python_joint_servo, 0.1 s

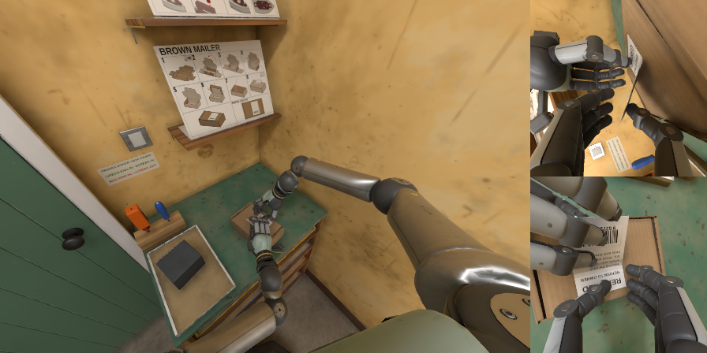R joints 65 38 -77 77 -61 -1 93, 619 -150 930, 14 43 -89, 86 40 32, 21, tips 0 -20 145, 23 19 146, 0 19 146, -23 19 146. L joints 18 -5 -81 70 74 -20 -12, 561 -101 957, 99 -2 -11, -9 47 -88, 18, tips 0 20 145, 23 -15 146, 0 -16 146, -23 -16 147. Torso joints 858. Base. Head -16 41. Camera 136 -26 1593, 72 -21 -66, -28 -96 0
right.servo_j([1.129, 0.669, -1.338, 1.340, -1.072, -0.024, 1.624])
right.gripper.move(0.021)
right.move_thumb(0.000, -0.020, 0.145)
right.move_index(0.023, 0.019, 0.146)
right.move_middle(0.000, 0.019, 0.146)
right.move_ring(-0.023, 0.019, 0.146)
left.servo_j([0.313, -0.093, -1.409, 1.226, 1.296, -0.347, -0.214])
left.gripper.move(0.018)
left.move_thumb(0.000, 0.020, 0.145)
left.move_index(0.023, -0.015, 0.146)
left.move_middle(0.000, -0.016, 0.146)
left.move_ring(-0.023, -0.016, 0.147)
torso.move(0.858)
base.move(0.000, 0.000, 0.000)
head.move(-0.279, 0.714)

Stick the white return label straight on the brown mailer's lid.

right.servo_j([1.118, 0.656, -1.346, 1.310, -1.057, -0.023, 1.606])
right.gripper.move(0.022)
right.move_thumb(0.000, -0.021, 0.145)
left.servo_j([0.309, -0.094, -1.399, 1.224, 1.287, -0.341, -0.214])
left.gripper.move(0.017)
left.move_thumb(0.000, 0.019, 0.145)
left.move_ring(-0.023, -0.015, 0.146)
